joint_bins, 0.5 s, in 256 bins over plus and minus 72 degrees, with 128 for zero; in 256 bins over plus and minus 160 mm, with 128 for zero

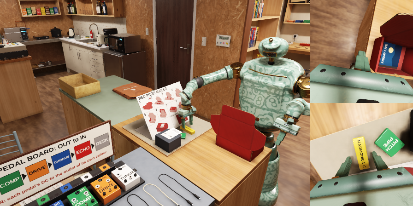R joints 79 36 -70 73 113 -108 -25, 587 -235 61, -1 13 -99, 100 6 0, 62. L joints 66 72 -58 136 94 -98 96, 438 284 134, 41 -6 -91, 7 -99 10, 0. Torso joints 288. Base. Camera 1517 671 814, -54 -74 -42, -80 60 -2

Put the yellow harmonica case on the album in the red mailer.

124 126 128 125 122 133 123 143 128 128 128 128 128 128 128 0 128 128 128 128
